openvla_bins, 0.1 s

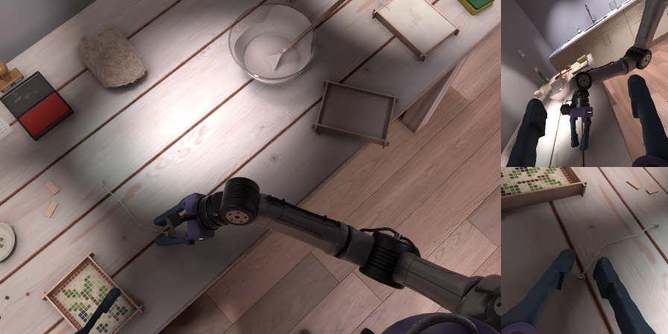R -178 131 1168, -76 32 56, -12 -92 36, 25. L -176 242 880, 74 -60 29, 63 78 1, 100. Camera 1929, -2 -36 -93

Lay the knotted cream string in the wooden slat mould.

128 129 130 128 128 128 65 128 128 128 128 128 128 255
